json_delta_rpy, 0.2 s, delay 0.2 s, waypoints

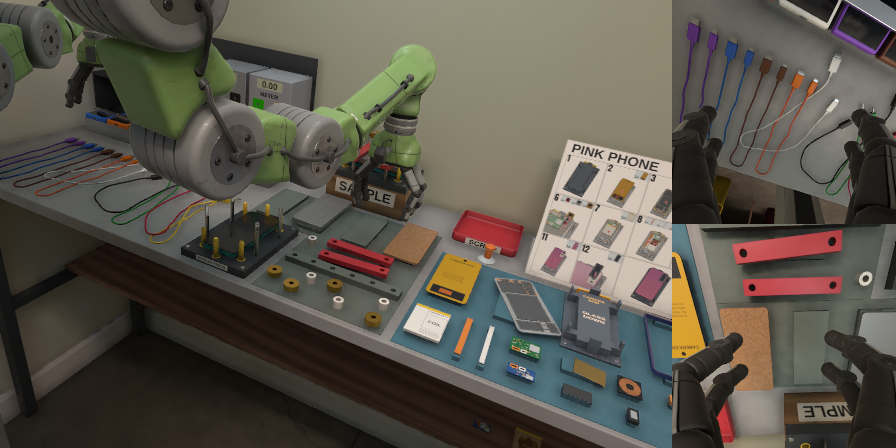R 608 -216 95, -1 0 -100, -12 99 1, 79, tips 18 -47 146, 18 48 146, -18 47 147, -18 -47 147. L 496 480 146, 0 0 -100, 50 -87 0, 126, tips 18 74 147, 18 -74 147, -18 -74 147, -18 74 147. Base. Camera -201 -565 498, 77 43 -46, 54 -84 11

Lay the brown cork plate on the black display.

{"right": {"position": {"x": 46.8, "y": -50.8, "z": -46.0}, "rotation": {"roll": 0.1, "pitch": -0.9, "yaw": -0.5}, "thumb": {"thumb_x": 0.0, "thumb_y": -0.1, "thumb_z": 0.0}, "index": {"index_x": 0.0, "index_y": 0.8, "index_z": 0.0}, "middle": {"middle_x": 0.0, "middle_y": -0.2, "middle_z": 0.0}, "ring": {"ring_x": 0.0, "ring_y": -0.3, "ring_z": 0.0}}, "left": {"position": {"x": 0.2, "y": -0.4, "z": 0.4}, "rotation": {"roll": -0.2, "pitch": -0.1, "yaw": -0.1}}, "base": {"forward": -0.8, "left": -0.3, "turn_left": 0.0}}
